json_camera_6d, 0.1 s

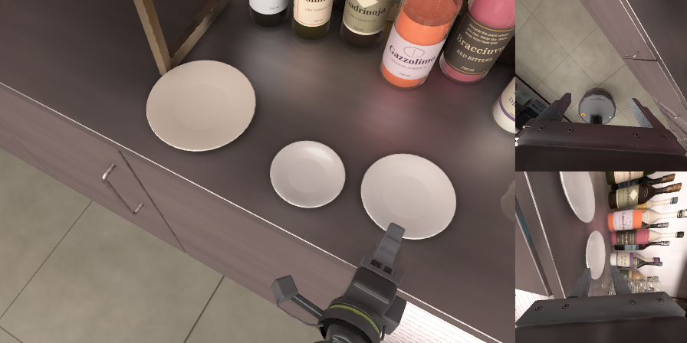R 174 97 578, 50 -59 64, 14 -67 -73, 37. L -488 -35 500, 3 45 89, 96 -25 9, 110. Camera 628, -3 -45 -89
{"right": {"position": [0.174, 0.097, 0.578], "rotation": [-0.855, -0.452, 0.256, 0.137, -0.672, -0.728], "gripper": 0.037}, "left": {"position": [-0.488, -0.035, 0.500], "rotation": [-0.268, -0.857, 0.441, 0.963, -0.254, 0.092], "gripper": 0.110}}

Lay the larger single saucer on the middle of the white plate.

{"right": {"position": [0.177, 0.095, 0.585], "rotation": [-0.855, -0.451, 0.256, 0.136, -0.672, -0.728], "gripper": 0.037}, "left": {"position": [-0.489, -0.035, 0.500], "rotation": [-0.268, -0.857, 0.440, 0.963, -0.254, 0.091], "gripper": 0.110}}
